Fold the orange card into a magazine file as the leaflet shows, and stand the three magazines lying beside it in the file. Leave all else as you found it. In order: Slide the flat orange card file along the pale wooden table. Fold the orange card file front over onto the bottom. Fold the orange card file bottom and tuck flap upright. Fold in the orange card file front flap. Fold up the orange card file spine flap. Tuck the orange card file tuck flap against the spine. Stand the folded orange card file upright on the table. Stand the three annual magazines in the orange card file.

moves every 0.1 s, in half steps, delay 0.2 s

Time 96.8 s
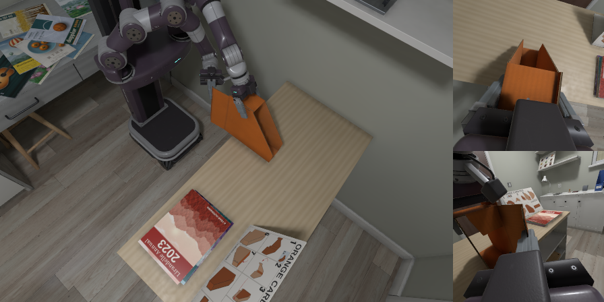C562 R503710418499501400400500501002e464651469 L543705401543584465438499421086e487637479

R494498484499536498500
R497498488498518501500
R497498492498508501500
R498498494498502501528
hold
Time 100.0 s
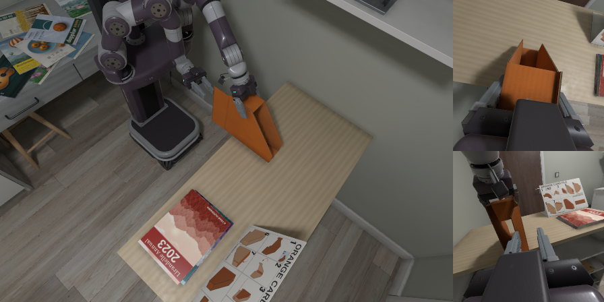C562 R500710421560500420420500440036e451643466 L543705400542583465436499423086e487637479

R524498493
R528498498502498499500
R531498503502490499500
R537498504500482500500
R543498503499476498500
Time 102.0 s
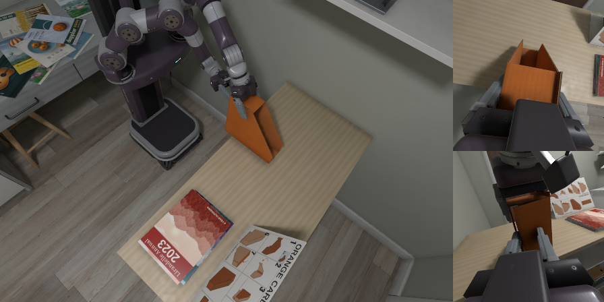C562 R528710419555500416416500445037e462651463 L544705400542583463436499423086e487637479

hold
hold
R503496491500498500500
R506496491500484500500
R510496493500472500500
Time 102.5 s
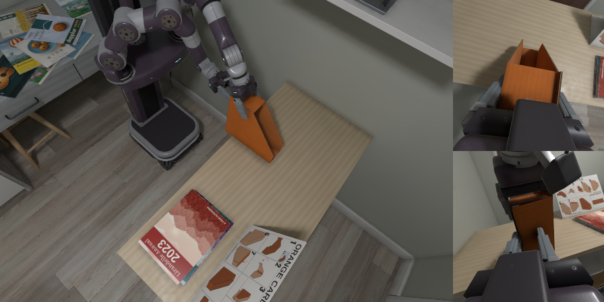C562 R528710419561500421421500439037e460649462 L544705400543583464437499422086e487637479

R515496497502468499500
R517496501502470499500
R516496499500478500500
R515496497500486500500
R516496494
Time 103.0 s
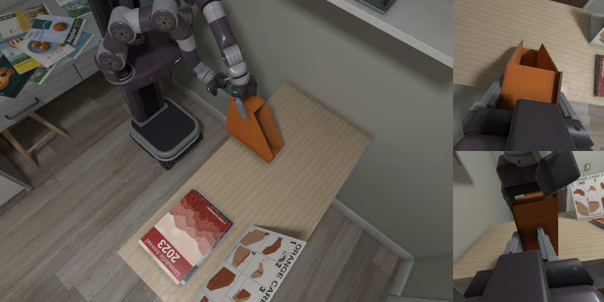C562 R530710419577500436436500423037e458647456 L544705400542583463435499424086e488637479

hold
hold
R514496496
R511496498
R488496511
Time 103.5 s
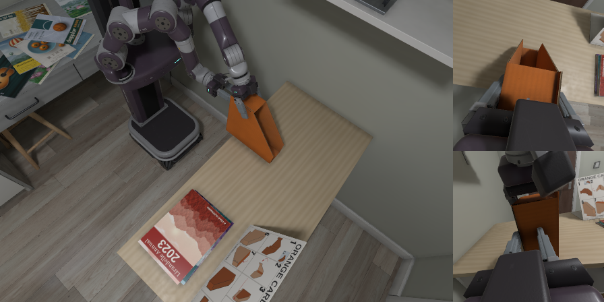C562 R530710419579500439439500421037e458647455 L544705400542583463435500424086e488637479

R461498517500498500503 L491506508
R432500488501502502500 L498496504501500502500
R420502448501504502505 L503482498498502501500
R423504417502504503500 L506462487493510493500
R429504403502504503503 L504452478488518486500
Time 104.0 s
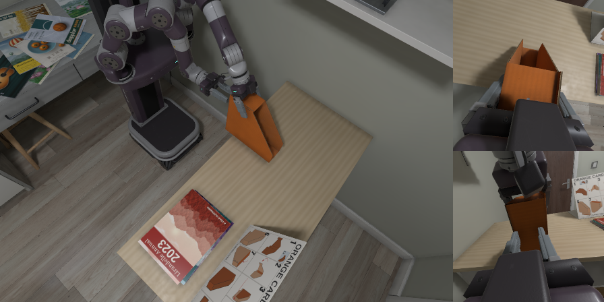C562 R521710418579501439439500421043e455645455 L544704401542583463435500424086e487636479

R430502398504504502500 L507454460481528482500
R431502399504504502504 L511466440473536477500
R431504399502506503500 L516478422466534474500
R432504398502506503503 L519486413461528473500
R432502398502504503500 L522496411458516473500
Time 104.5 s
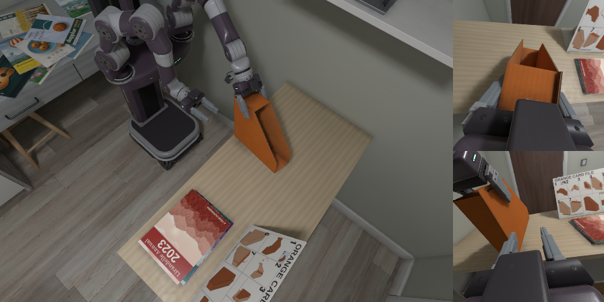C562 R503711392577504437437500422049e447641436 L547695390543569441419500441086e488635481

R434502400505504504508 L525506411455508472500
R438508400508504509500 L522518413455504475500
R445518400517504518517 L519530420456502477500
R458532401528502532500 L515542435462502479500
R469544406538500542511 L511546452469502482500
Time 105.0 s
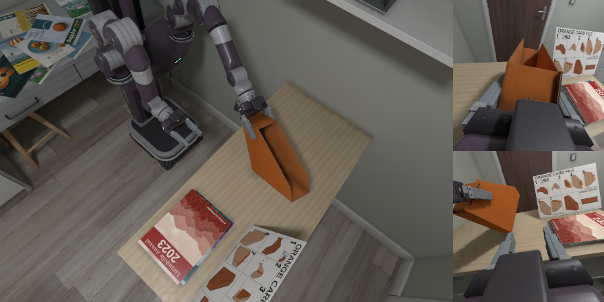C562 R487714364575512435435500424074e433640418 L553697366547531417413500450086e494649471

R475542418538502542500 L503542476478502488500
R477534433533502538506 L497536495489502495506
R482524452524502529500 L490530514
R487516466517502522500 L484538527501500502500
R493508483511502512500 L475548538501496502500
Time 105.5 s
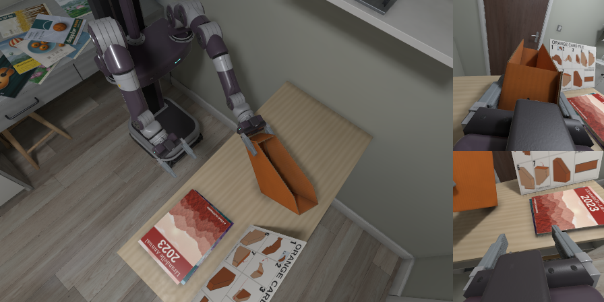C562 R480724342564553445435501424094e423636410 L555706357548507413413501452087e497669461

R499500496 L466556542501490504500
L450562533501480504500
L438564519501472502500
L433568508502468503500
L436566502502470503500
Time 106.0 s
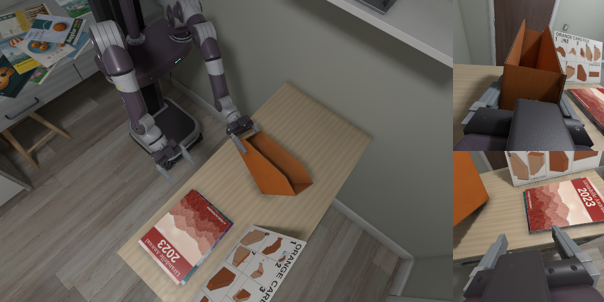C562 R478726338559562448434501425094e423636408 L546719365558506419418500442087e493669461

L446562498502474503500
L457554497502480503500
L471542500501490502500
L483530504501498502500
L494516506
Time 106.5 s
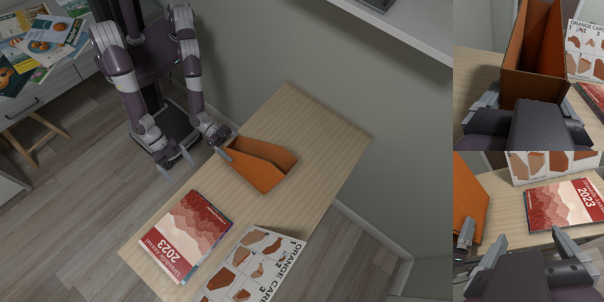C562 R478726338559562448434501425094e423636408 L533735365576507435435500424087e478682452

hold
hold
L498500501
hold
hold
hold
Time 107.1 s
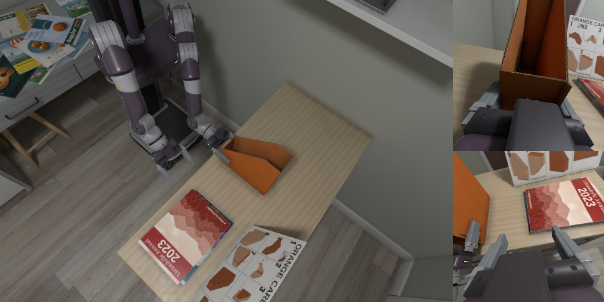C562 R478726338559561448434501425094e423636408 L532737365576507435435500424087e477685451

R501496504 L501500502
hold
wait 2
L499500503501500502510
hold
hold
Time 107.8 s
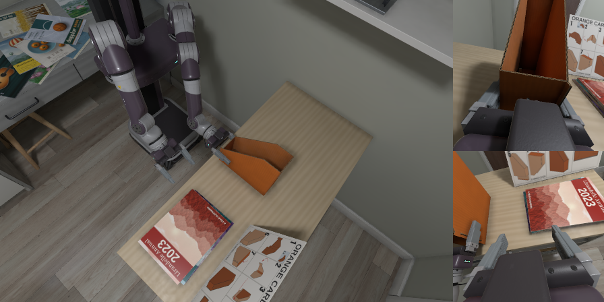C562 R478726338559561448434501425094e423636408 L532738365576507435435500424087e477685451

hold
L492494510
L480490520497500499500
L462488533496500498500
L449492546
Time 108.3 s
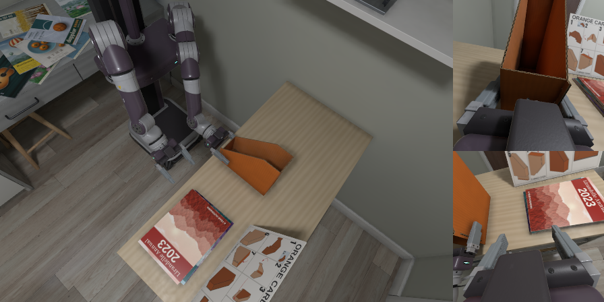C562 R478726338559562448434501425094e423636408 L530738366576508435435500424094e477685451

L442496553
L439496557
L449494565502500499500
L467486577503502501500
L494480593505508504500
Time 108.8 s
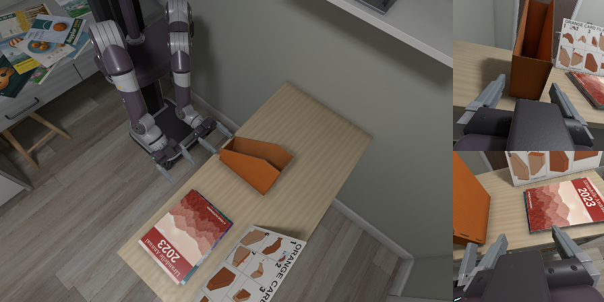C562 R478726338559562448434501425094e423636408 L516737378575507435434500425094e469676454

L521476608509516506500
R502496503498500501500 L539476620513522508500
L545476626516524509500
R499498503 L545478626516524509500
L543478625516524509500
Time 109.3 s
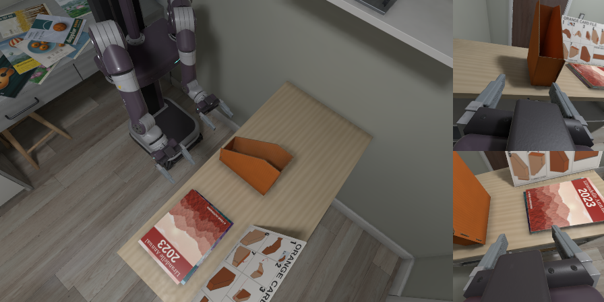C562 R479726338559561448434500425094e424636408 L518732405565516426425502434094e473659466

L541478624515524512500
L541476624515526512500
L541476627514526510500
L541476627516524509500
L537478617516522509500
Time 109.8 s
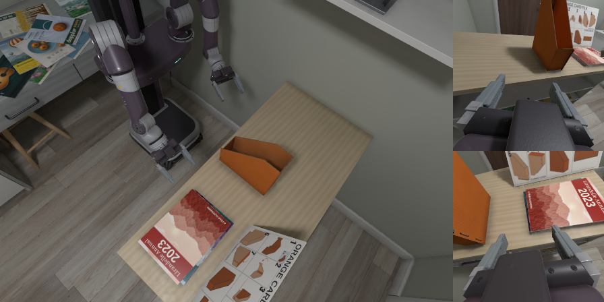C562 R479726338559562448434500425094e424636408 L529726437544533416411502454094e491641493

L533482603513520508500
L527486583511516505500
L522490562508512504500
L514492539507508503500
L505496518
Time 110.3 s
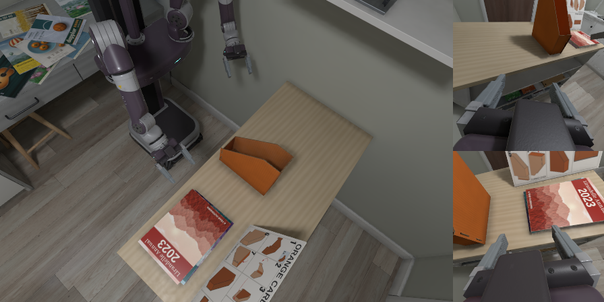C562 R479726339559561448434500425094e424636408 L537721464527544414404501471094e498632518

hold
hold
hold
B505495500
B514487501
L499500496500500500500 B525478501
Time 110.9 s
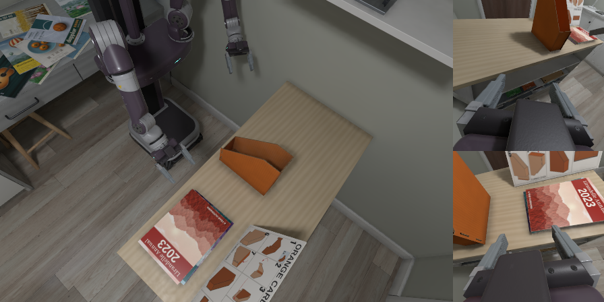C562 R479726338559561448434500425094e424636408 L538721468524547415404500473094e498630521

B534471501
L500500493 B541464502
B546460502
B548458502
B548458502
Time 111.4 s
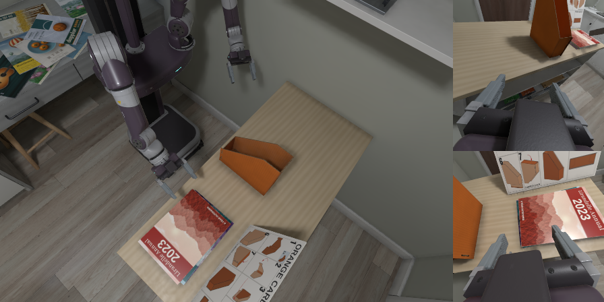C562 R482726321559561448434500425094e426637390 L540721450524546415404500473094e500630503

B545460502
B540464502
B533471502
B524479501
B514488500
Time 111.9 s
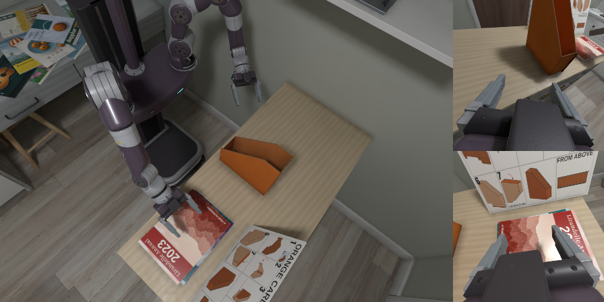C562 R487726289560562449435500424094e431636358 L545721418525547415404500472094e504630472

hold
hold
hold
hold
hold
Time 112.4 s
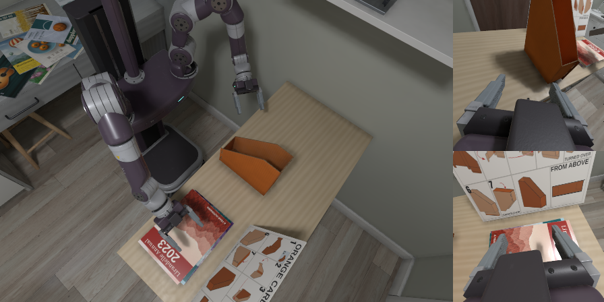C562 R489725281560561448435500424094e433636350 L546721411525546415404500472094e505630464

R514512488502500503500
R527522480506502506500
R541534468508502509500
R548540461511502512500
R550542460511502512500
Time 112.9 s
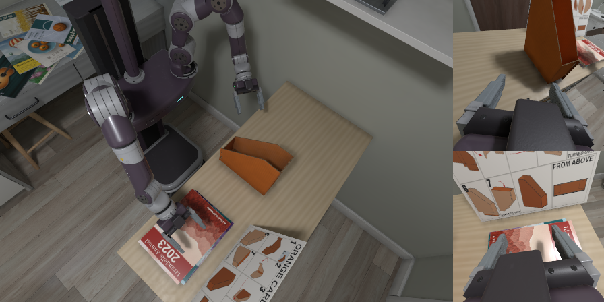C562 R492728278558564450435500424094e435639347 L546721410525546415404500472094e506630463

R544538461508502509500
R541534463507504507500
R539534462504504507500
R533538466502502503500
R522542478501502502500
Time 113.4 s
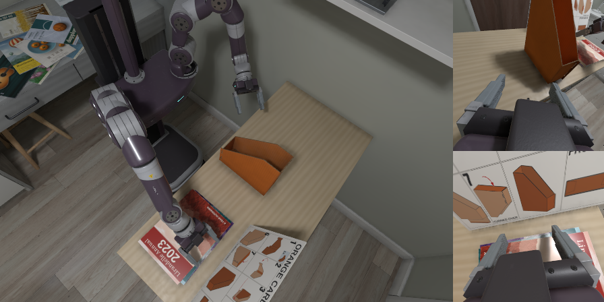C562 R505741268550574456433501426094e447655338 L546721410525547415404500472094e506630464

R511540488
R504532495
R502524499
R500516500
R500510500
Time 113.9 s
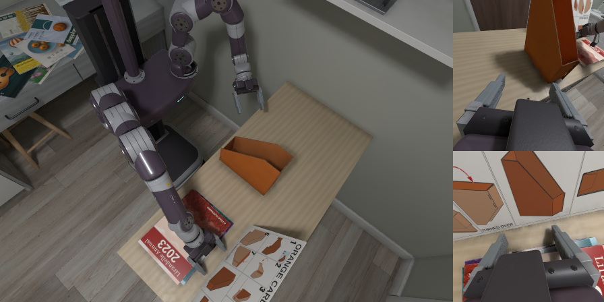C562 R510751263548576456432500426094e450665334 L546721410525547415404500472094e506630464

hold
hold
R491504508
R482500517
R469500530501498502500
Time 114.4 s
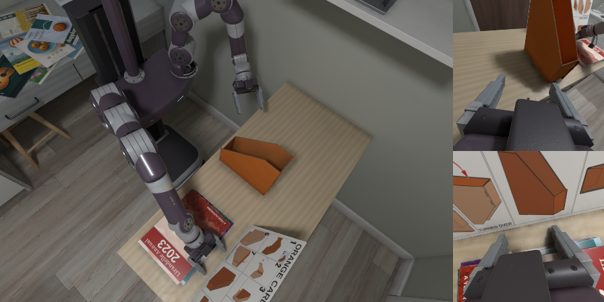C562 R510752263549575456433500426094e450666334 L546721411525546415404500472094e506630463

R455500544
R441502559501496502500
R428502569501496502500e468456521
R430502568501496502500e469458518
R441502556
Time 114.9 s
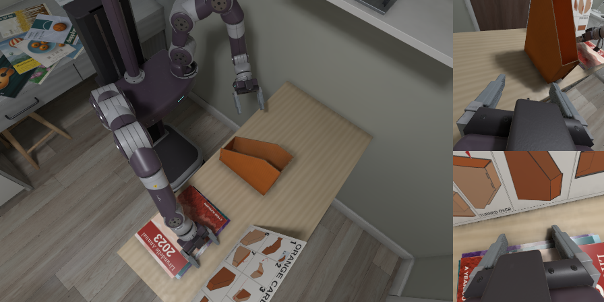C562 R502752271549575456434500425094e446658337 L546721410525546415404500472094e506630464

R456504542
R469502530
R484494516
R496480505
R503454498
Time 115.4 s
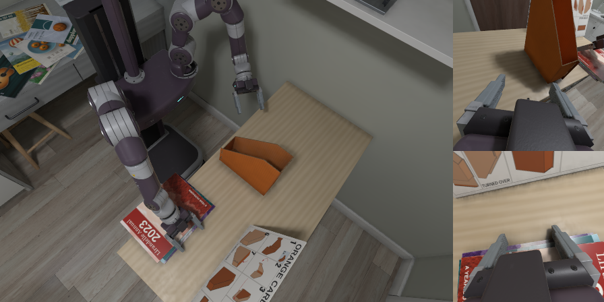C562 R488752283550575457435500424094e440650341 L546721410525546415404500472094e506630463

R498434504501500494486
R468428521501510476500
R436436540500520457469
R413446550498526443500
R404458554500530438461
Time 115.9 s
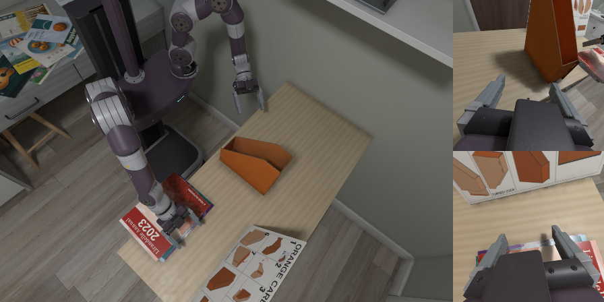C562 R485740285554572456433505426094e435641346 L546721410525547415404500472094e506630463

R401472556506530433500
R400484559514528431500
R404498561525524428500
R408508561533520427500
R409510558538518427500
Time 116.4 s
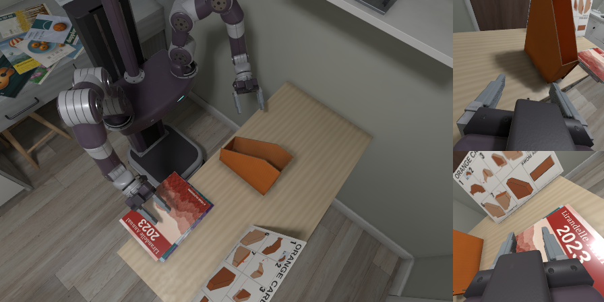C562 R460730299571540442430547446055e416640346 L546721410525546415404500472094e506630463

R409514558538518427500
R416528554538518427500
R426544547537514432500
R452562529529510450500
R478572517520504465500
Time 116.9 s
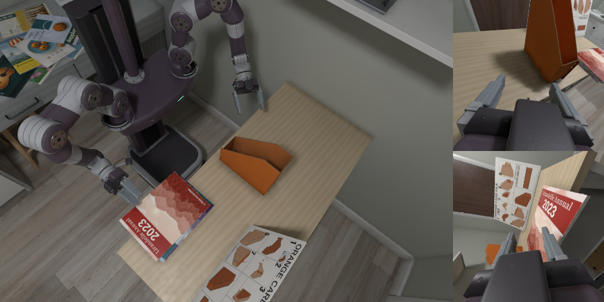C562 R436735314577512437470593481055e385661337 L546721410525546415404500472094e506630463

R493566507514502478500
R496548505510502486500
R498524504
R499508503502500499500
hold
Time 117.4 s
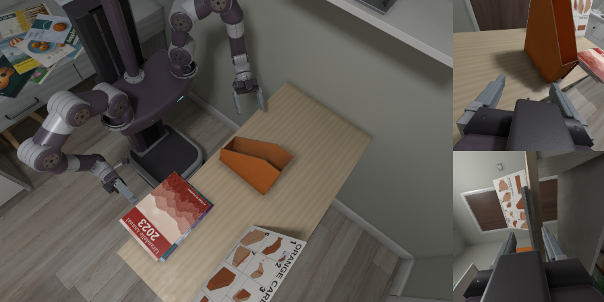C562 R429751318576500435499600499055e372687335 L546721410525547415404500472094e506630463

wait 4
R500498500
hold
hold
hold
R515500490
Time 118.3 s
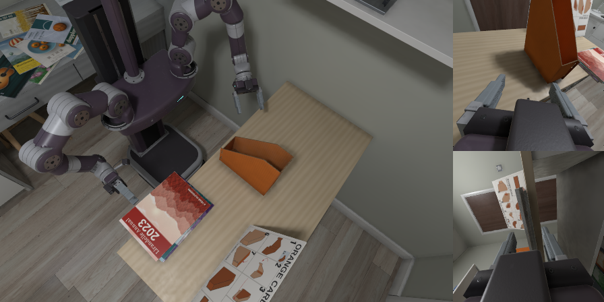C562 R429752318576500435500600500055e372688335 L546721410525546415404500472094e506630463

R531500477
R547500462
R556498453
R557498455
R547498462
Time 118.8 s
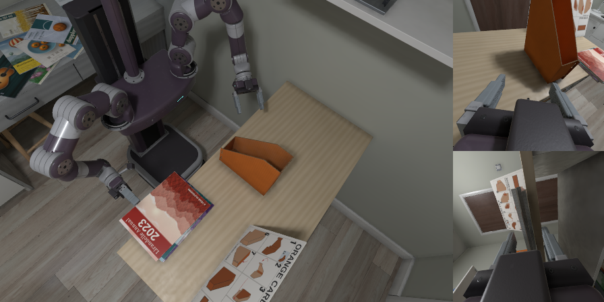C562 R437752312576500435500600500055e381688330 L546721410525547415404500472094e506630463

R532498472
R519498482500502500470
R509498492
hold
hold
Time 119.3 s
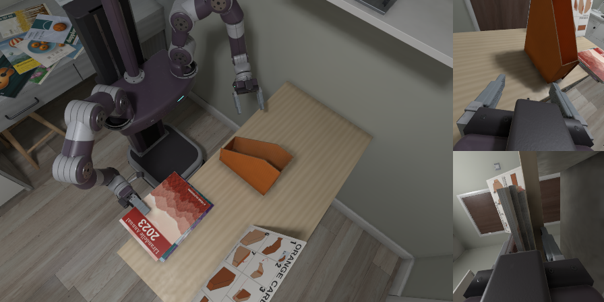C562 R446752304576500435500600500034e399686325 L546721410525547415404500472094e506630463

R501498502500500500474
R501496502
R499492503
R499482503494500506500
R498470501486500512500
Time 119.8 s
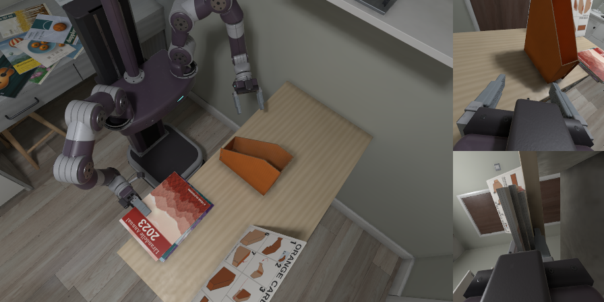C562 R446752304576500435500600500025e399686325 L546721410525547415404500472094e506630463

R496452498476500518500
R493438493471500524500
R488420486461500531500
R484410479455502537500
R485406481452502539500
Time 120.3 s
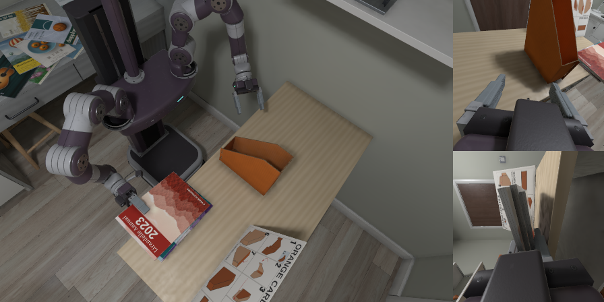C562 R446741303577501436485597484025e399676327 L546721410525546415404500472094e506630463

R491410487450502540500
R503416498448502542500
R518424512451502542500
R537434533451502542500
R550442551451500542500
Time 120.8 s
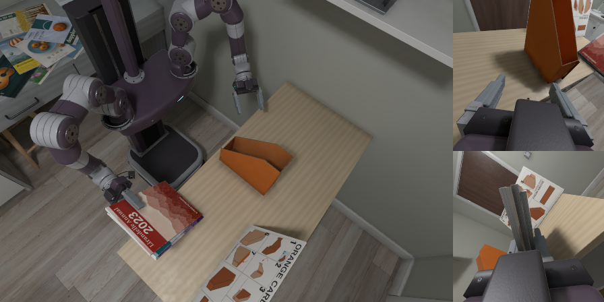C562 R444719300576500435455571447025e399652337 L546721410525547415404500472094e506630463

R560454561451500542500
R565464562453500541500e566466545
R560478558458498538500e563478540
R551490548466498532500e553488539
R538498535475500524500e540496536 Le497502499
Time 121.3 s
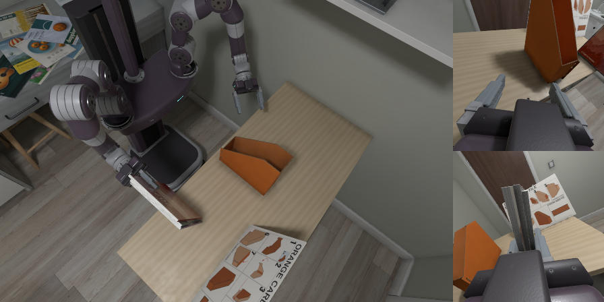C562 R459707315576500435437524427026e413639351 L546721411525546415404500472094e506630463

R530502523481500518500e532500522
R518504509489500512500e517502508
R507504500496500505510e506502501
R503502493499500503509e502500499
R507498488e504496502
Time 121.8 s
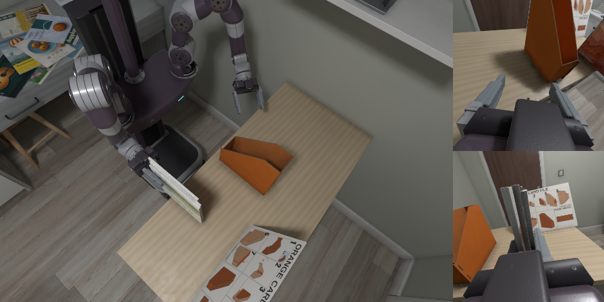C562 R466705322576500435435501424026e422637358 L546721411525546415404500472094e505630463

R518486483e506486513
R526476478e508478523
R528472477
R523476480
R513486487
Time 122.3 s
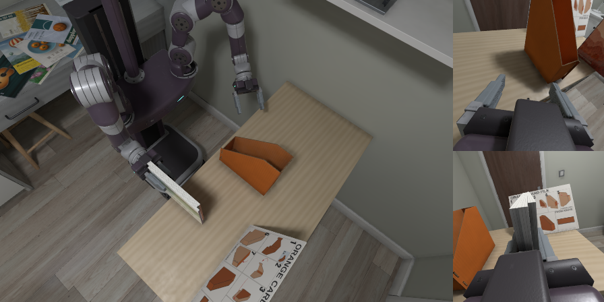C562 R471702318576500435435500424035e423635360 L546721410525546415404500472094e506630463

R506494494500500500490
hold
hold
hold
R500498500500500500473
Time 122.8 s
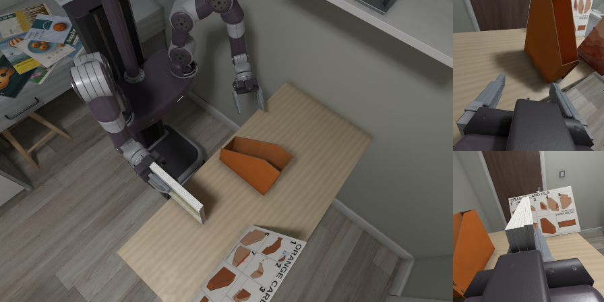C562 R473700316576500435435501424027e424632363 L546721411525546415404500472094e506630463

R500496500
R499494498
hold
hold
hold
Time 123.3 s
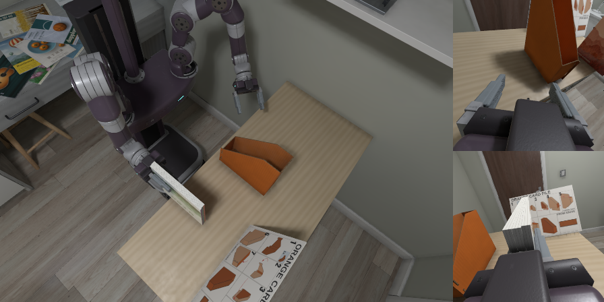C562 R474700316577500436436502423025e424632363 L546721410525546415404500472094e506630463

hold
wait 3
R502476496
R511450491
R528416488
R548392490495502496500
